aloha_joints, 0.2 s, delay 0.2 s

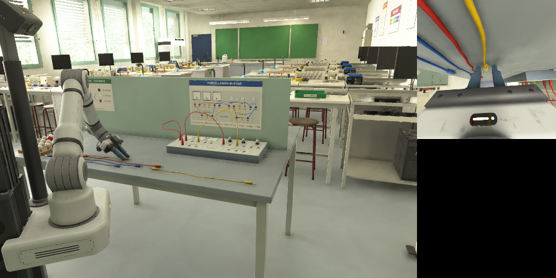R joints -84 42 98 -41 77 -34, 248 455 16, 60 -47 -65, 62 79 0, 24. Torso joints 432. Base. Camera 260 -1012 525, 27 92 -29, 96 -29 -3
[-1.475, 0.724, 1.710, -0.719, 1.347, -0.600, 0.22, 0.432, 0.000, 0.000, 0.000]

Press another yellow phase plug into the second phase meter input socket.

[-1.475, 0.726, 1.710, -0.721, 1.346, -0.596, 0.00, 0.432, 0.000, 0.000, 0.000]
